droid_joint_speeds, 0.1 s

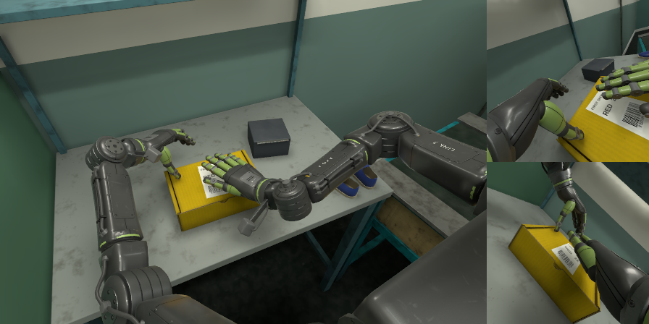R joints 76 12 -97 109 11 -84 90, 490 81 74, 42 7 -90, 87 25 43, 30, tips 56 104 75, 27 144 97, 4 154 102, -18 145 97, -40 123 85. L joints 59 25 -30 57 89 -71 -35, 636 145 111, -3 -46 -89, -66 68 -33, 89, tips 16 5 124, 21 -99 125, 4 -99 126, -12 -100 122, -27 -98 106. Torso joints 359. Base. Camera 72 284 657, 61 -35 -71, -50 -87 1

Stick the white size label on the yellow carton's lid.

[0.02, -0.06, 0.12, -0.28, 0.51, 0.04, -0.24, 0.69, 0.000, 0.000, 0.000, 0.000, 0.000, 0.000, 0.000, -0.009, 0.005, 0.000, 0.000, 0.000, 0.000, 0.000, 0.000, 0.00, 0.00, 0.00, 0.00, 0.00, 0.00, 0.00, 0.06, 0.000, 0.000, 0.000, 0.000, 0.000, 0.000, 0.000, 0.000, 0.000, 0.000, 0.000, 0.000, 0.000, 0.000, 0.000, 0.000, 0.000, 0.000, 0.00]
